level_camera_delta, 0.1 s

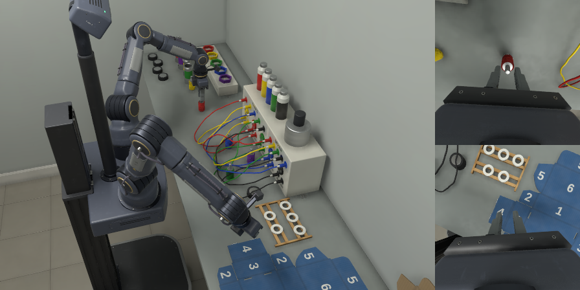R 115 1141 907, 33 88 33, 71 0 -71, 23. L -81 1213 1808, 0 100 0, 28 0 -96, 30. Base. Camera 1301, 0 65 76, 100 0 0

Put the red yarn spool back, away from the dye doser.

R500500500500500500500 L495462500500500500504 B500500500
